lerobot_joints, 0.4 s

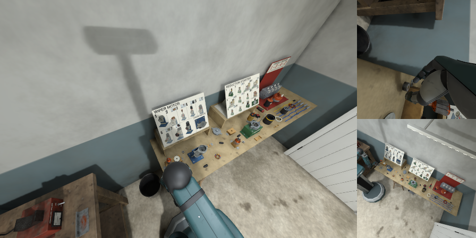R joints -96 77 113 -68 -60, 28 492 29, 46 57 -68, -77 64 1, 16, tips 15 25 125, 16 68 126, 6 44 74. Torso joints 834. Base. Head 62 50. Camera -23 241 961, 30 57 -77, 88 -47 0
{"j1.pos": -96.3, "j2.pos": 77.0, "j3.pos": 113.4, "j4.pos": -67.7, "j5.pos": -60.4, "grip.pos": 16, "thumb_x.pos": 15.2, "thumb_y.pos": 25.3, "thumb_z.pos": 124.7, "index_x.pos": 15.5, "index_y.pos": 68.3, "index_z.pos": 125.7, "middle_x.pos": 6.4, "middle_y.pos": 43.5, "middle_z.pos": 74.4, "t1.pos": 833.6, "forward.pos": 0.0, "left.pos": 0.0, "turn_left.pos": 0.0, "pan.pos": 61.9, "tilt.pos": 49.9}

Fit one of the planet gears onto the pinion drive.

{"j1.pos": -95.7, "j2.pos": 79.3, "j3.pos": 110.9, "j4.pos": -67.3, "j5.pos": -60.6, "grip.pos": 16, "thumb_x.pos": 15.4, "thumb_y.pos": 25.3, "thumb_z.pos": 124.8, "index_x.pos": 15.5, "index_y.pos": 68.8, "index_z.pos": 125.8, "middle_x.pos": 6.3, "middle_y.pos": 43.6, "middle_z.pos": 73.9, "t1.pos": 833.6, "forward.pos": 0.0, "left.pos": 0.0, "turn_left.pos": 0.0, "pan.pos": 61.9, "tilt.pos": 49.9}
